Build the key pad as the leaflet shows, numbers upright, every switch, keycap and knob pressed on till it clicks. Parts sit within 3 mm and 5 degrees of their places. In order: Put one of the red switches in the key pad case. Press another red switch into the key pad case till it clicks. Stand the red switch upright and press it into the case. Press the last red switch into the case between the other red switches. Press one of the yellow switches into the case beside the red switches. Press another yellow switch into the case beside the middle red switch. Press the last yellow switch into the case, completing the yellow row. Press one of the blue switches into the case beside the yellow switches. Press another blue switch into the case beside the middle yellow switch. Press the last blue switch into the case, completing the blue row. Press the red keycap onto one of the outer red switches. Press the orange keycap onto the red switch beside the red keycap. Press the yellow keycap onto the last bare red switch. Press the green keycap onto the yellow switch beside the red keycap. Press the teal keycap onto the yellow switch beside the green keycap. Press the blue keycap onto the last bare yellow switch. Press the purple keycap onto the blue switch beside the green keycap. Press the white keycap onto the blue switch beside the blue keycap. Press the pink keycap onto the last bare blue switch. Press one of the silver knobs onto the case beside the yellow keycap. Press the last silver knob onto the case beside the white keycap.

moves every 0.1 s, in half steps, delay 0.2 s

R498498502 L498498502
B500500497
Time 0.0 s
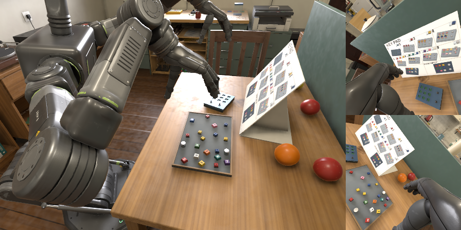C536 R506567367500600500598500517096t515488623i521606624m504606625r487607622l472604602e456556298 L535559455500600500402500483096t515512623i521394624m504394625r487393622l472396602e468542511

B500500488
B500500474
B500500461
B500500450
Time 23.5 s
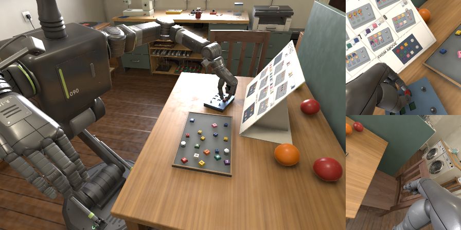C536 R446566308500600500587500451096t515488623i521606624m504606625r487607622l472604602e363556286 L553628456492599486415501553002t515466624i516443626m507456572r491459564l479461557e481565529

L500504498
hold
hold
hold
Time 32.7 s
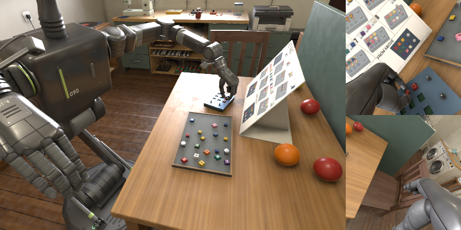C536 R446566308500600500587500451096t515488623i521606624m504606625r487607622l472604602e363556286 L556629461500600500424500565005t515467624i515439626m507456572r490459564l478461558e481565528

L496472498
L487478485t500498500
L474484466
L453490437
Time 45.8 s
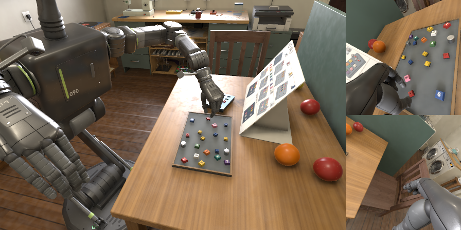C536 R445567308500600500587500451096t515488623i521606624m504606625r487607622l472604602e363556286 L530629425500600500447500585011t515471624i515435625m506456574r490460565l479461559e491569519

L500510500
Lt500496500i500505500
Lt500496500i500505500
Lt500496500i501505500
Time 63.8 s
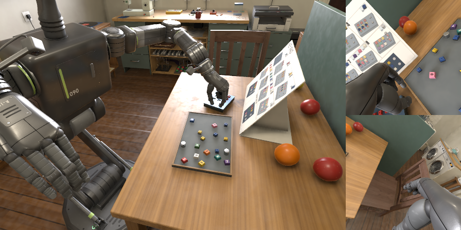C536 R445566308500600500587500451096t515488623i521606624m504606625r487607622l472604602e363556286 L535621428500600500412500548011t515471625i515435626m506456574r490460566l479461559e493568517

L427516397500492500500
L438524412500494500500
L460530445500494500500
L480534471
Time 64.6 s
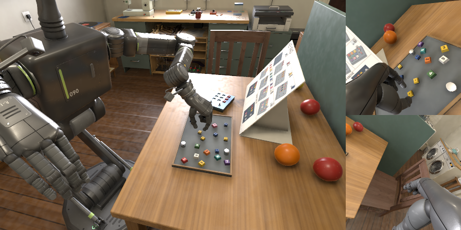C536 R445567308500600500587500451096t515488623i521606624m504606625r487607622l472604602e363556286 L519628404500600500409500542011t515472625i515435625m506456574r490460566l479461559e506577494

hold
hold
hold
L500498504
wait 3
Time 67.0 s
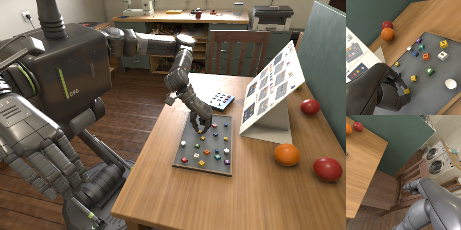C536 R446567307500600500587500451096t515488623i521606624m504606625r487607622l472604602e363556286 L519632404500600500409500542002t515465624i516441625m506456573r490460564l478461558e505578494

L535466568500458500500e490476535
L553474597500442500500e482478551
L562484616500434500500e474484556
L567488624500428500500e472484556
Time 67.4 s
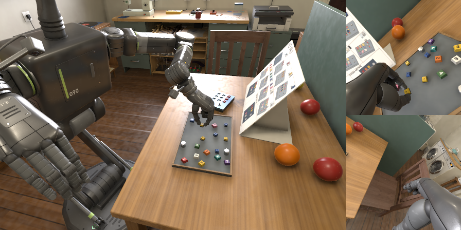C536 R445567307500600500587500451096t515488623i521606624m504606625r487607622l472604602e363556286 L523625412500600500403500524002t515465624i516441625m506456573r490460564l478461558e504574500

L565494626500428500500e471486550
L565496626500428500500e473488546
L567496626502428500500e477490538
L567498626502428500500e482490527
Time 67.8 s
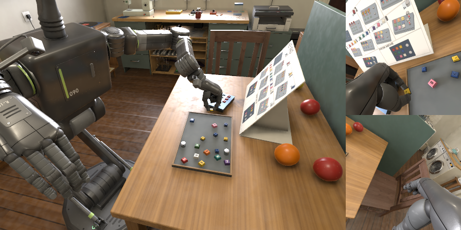C536 R445567308500600500587500451096t515488623i521606624m504606625r487607622l472604602e363556286 L536624436500600499403500477002t515465624i516441625m506456573r490460564l478461558e498571510

L567500624502428500500
L560502610500436500500
L551506597500444500500
L533514564502462498500
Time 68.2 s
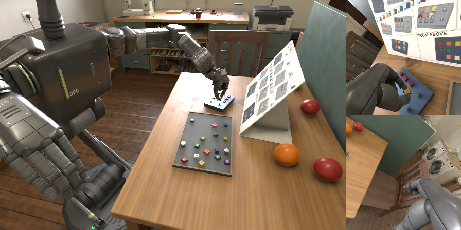C536 R446567308500600500587500451096t515488623i521606624m504606625r487607622l472604602e363556286 L549624459500600500424500435002t515465624i516441625m506456573r490460564l478461558e495570515

L517520535502478498500
L505516512
hold
hold
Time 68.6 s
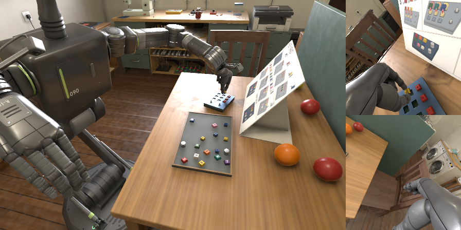C536 R446567308500600500587500451096t515488623i521606624m504606625r487607622l472604602e363556286 L555627471500600500441500419002t515465624i516441625m506456573r490460564l478461558e494571515

hold
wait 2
L498498498
hold
L498498498
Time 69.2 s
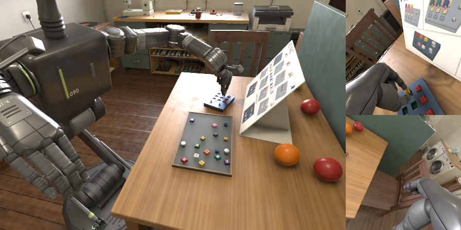C536 R446567308500600500587500451096t515488623i521606624m504606625r487607622l472604602e363556286 L555627471500600500441500419002t515465624i516441625m506456573r490460564l478461558e494571515

hold
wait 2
L496498500500496500500
L496500500500492500500
L496504500
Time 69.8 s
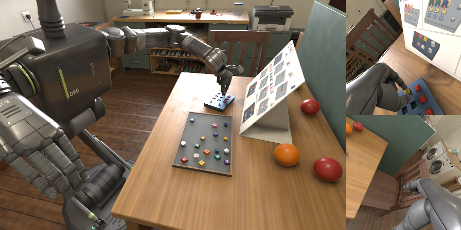C536 R446567308500600500587500451096t515488623i521606624m504606625r487607622l472604602e363556286 L555627471500600500441500419002t515465624i516441625m506456573r490460564l478461558e495571514

L498508500
L498508502
L498508502
hold
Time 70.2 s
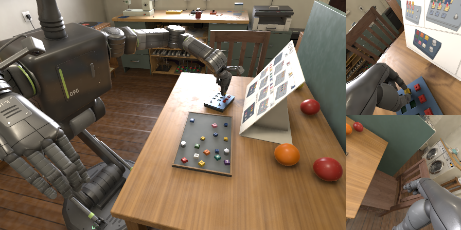C536 R446567308500600500587500451096t515488623i521606624m504606625r487607622l472604602e363556286 L555629470500600500444500417002t515465624i516441625m506456573r490460564l478461558e495572514

hold
hold
Lt501499500i500501500m500500499l500500499
Ll500500499
Lt500501500i500499500m500500501l500500501
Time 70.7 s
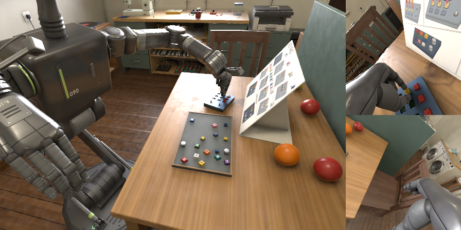C536 R446567308500600500587500451096t515488623i521606624m504606625r487607622l472604602e363556286 L555630471500600500444500417002t515465624i516441625m506456572r490460564l478461558e495572514

Lt500501500m500500501l500500501
Lt500502500i500497500
Lt500503500
hold
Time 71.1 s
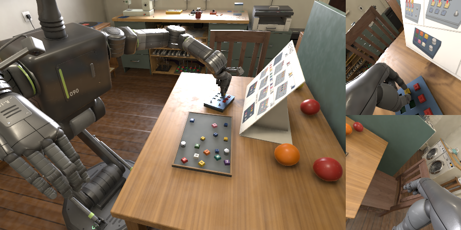C536 R446567308500600500587500451096t515488623i521606624m504606625r487607622l472604602e363556286 L555630471500600500444500417004t515466625i516440625m507456573r490460564l478461559e495572514

hold
L498496500
L498488500
L498478500t500496500i500503500m500500501r500500502l501500501
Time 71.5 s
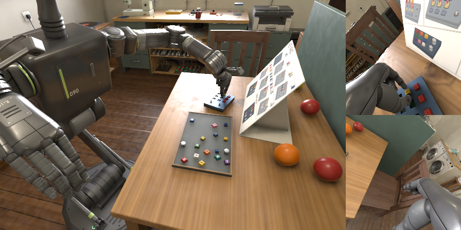C536 R446567308500600500587500451096t515488623i521606624m504606625r487607622l472604602e363556286 L555630471500600500444500417007t515469625i516438625m507456573r490460564l478461559e495572514

L500478500t500494500i500505500
L502486502t500494500i500505500
Lt500495500i501505500
L500500500t500495500i501505500
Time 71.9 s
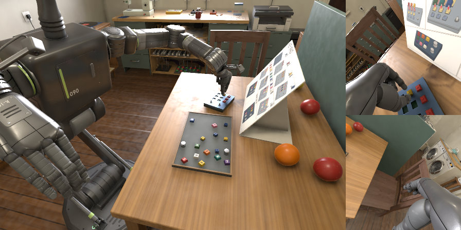C536 R446567308500600500587500451096t515488623i521606624m504606625r487607622l472604602e363556286 L555627471500600500444500417000t515464625i516442626m507456574r490460566l479461559e495571514

L498504500t500495500i501505500
L498508500t499495500i500505500
L498512502t500497499l500500499
L498516502t500497499i500504499m500500499r500500499
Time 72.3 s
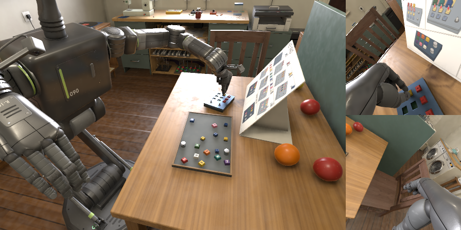C536 R446567308500600500587500451096t515488623i521606624m504606625r487607622l472604602e363556286 L555627471500600500444500417000t515460625i517446626m507456574r490460566l479461559e495571514

L498518504t501497499m500500498r500500498
L498522504l500500499
L500522506
hold
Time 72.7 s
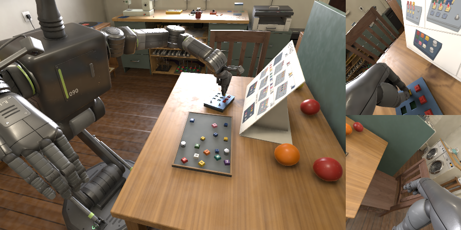C536 R445566307500600500587500451096t515488623i521606624m504606625r487607622l472604602e363556286 L555629471501600500444500417000t514460625i516448626m507456572r490460564l478461558e495572514

hold
hold
L498500502t501498500i500501500
L498482498t500499500i500499500e504488498
L497466482500498502500t500501500
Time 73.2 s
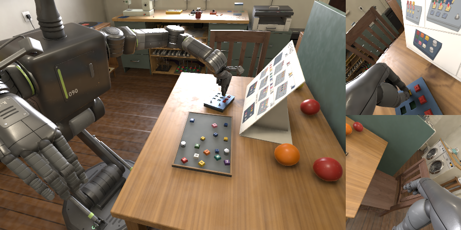C536 R445567307500600500587500451096t515488623i521606624m504606625r487607622l472604602e363556286 L555629471501600500444500417000t514460625i516448626m507456572r490460564l478461558e495572514

L493454462500494500500t499503500i499497501
L485460425500490500500t500506500i499491501m500500501r500500501l500500501
L481474395500486500500t501510499i498487500m500500502
L477488373500484500500i498485500r500500502l501500501e557504398
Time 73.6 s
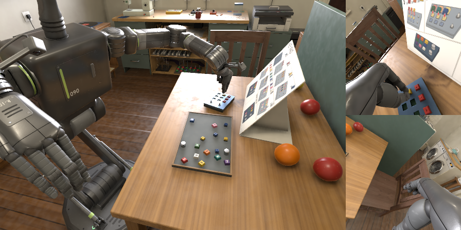C536 R446566308500600500587500451096t515488623i521606624m504606625r487607622l472604602e363556286 L554622464500600500447500415000t514463625i516447626m507456572r490460564l478461558e498571510

L476494365500484500500l501500501e556482386
L476494363502484500500i500496499e551460376
L474496363500484500500e543450369
L474498363500482500500e532444361
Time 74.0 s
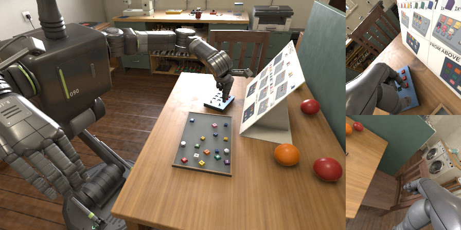C536 R446566307500600500587500451096t515488623i521606624m504606625r487607622l472604602e363556286 L550621439500600500456500410011t515471624i515434626m507456574r490460566l479461559e509569489

L477500367500482500500e518442358
L477502367500484500500e504442353
L477506371498484500500e490448352
L478514383498486500500e480470363
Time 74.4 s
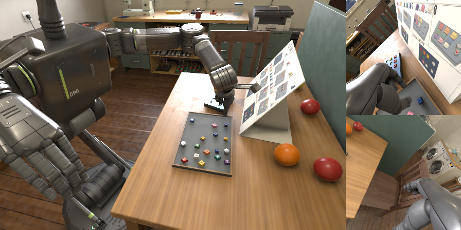C536 R446566307500600500587500451096t515488623i521606624m504606625r487607622l472604602e363556286 L546621413500600501466501406011t515471624i515435625m507456574r490460566l479461560e513558462

L483520403498488500500
L488530439500492500500
L494534472
L500522494498498500500
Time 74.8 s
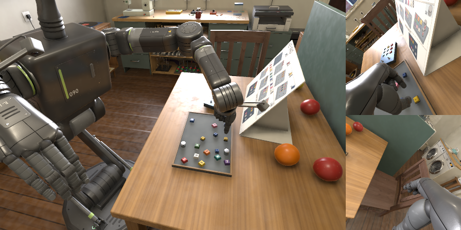C536 R445567307500600500587500451096t515488623i521606624m504606625r487607622l472604602e363556286 L542625394500600501474501403011t515471624i515435625m507456574r490460566l479461560e509556440

hold
L498498502
hold
hold
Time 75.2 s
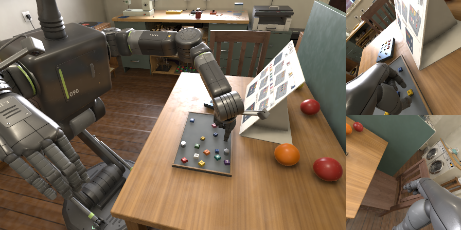C536 R445567307500600500587500451096t515488623i521606624m504606625r487607622l472604602e363556286 L542628393500600500475500403011t515471624i515435625m507456574r490460566l479461560e509558438

L500506504
L500514506
L500522506
L500522504t500498500i500501500
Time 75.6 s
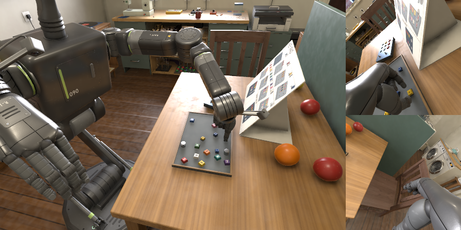C536 R445567307500600500587500451096t515488623i521606624m504606625r487607622l472604602e363556286 L542629393500600500475500403011t515471624i515435625m507456574r490460566l479461560e509559438

L498514502t500496500i500504500
hold
Lt500496500i500504500
L500498502t500497500i500504500
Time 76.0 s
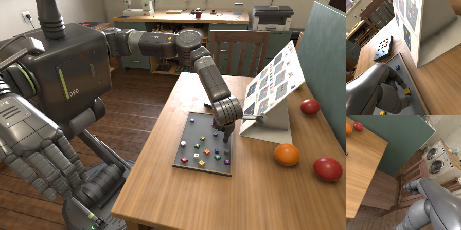C536 R445567307500600500587500451096t515488623i521606624m504606625r487607622l472604602e363556286 L542633393500600500475500403006t515468624i516438625m507456574r490460566l479461560e509561438

Lt500497500i500504500
Lt500497500i500504500
Lt500501500i500501500
Lt500499499i500502499m500501499r500500499l500500499
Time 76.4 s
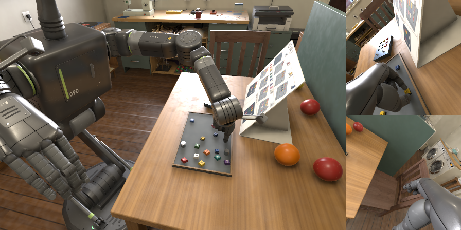C536 R445567307500600500587500451096t515488623i521606624m504606625r487607622l472604602e363556286 L542632393500600500475500403002t515466624i516441626m507456574r490460566l479461560e509561438

L498496502
L498490502t500497500m500500498r500500498l500500498
L500478504
L501466512500502500500
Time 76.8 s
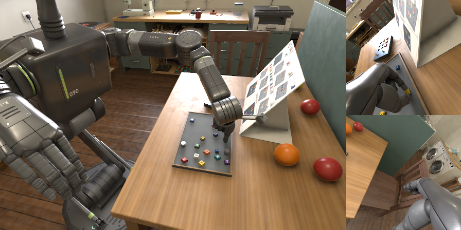C536 R445567307500600500587500451096t515488623i521606624m504606625r487607622l472604602e363556286 L542632393500600500475500403002t515466624i516442625m507457573r490460565l479461558e509561438

L505462540500506500500e511468541
L507464572500512500500e517462575
L514474607500516500500e518462611
L515482627500518500500
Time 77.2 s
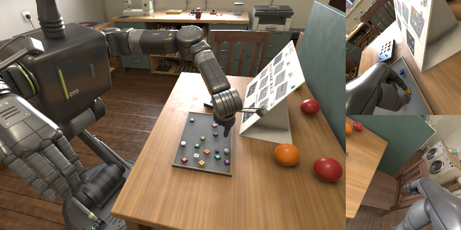C536 R445567307500600500587500451096t515488623i521606624m504606625r487607622l472604602e363556286 L543626399500600500472500404002t515465625i516442625m507456572r490460564l479461558e511555446

L516490639500520500500
L516492639500520500500
L516496639500520500500e483486634
L516496637500520502500e473488628
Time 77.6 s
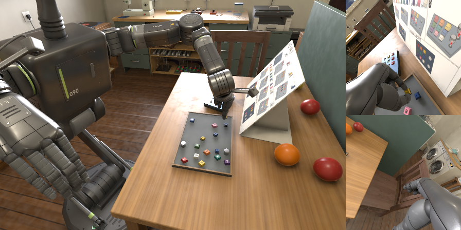C536 R445567308500600500587500451096t515488623i521606624m504606625r487607622l472604602e363556286 L546624424501600500459500409002t515465625i516442625m507456572r490460564l479461558e512551472

L516498637502520502500
L516500635502520500500
L513504623500518500500
L509506606500514500500
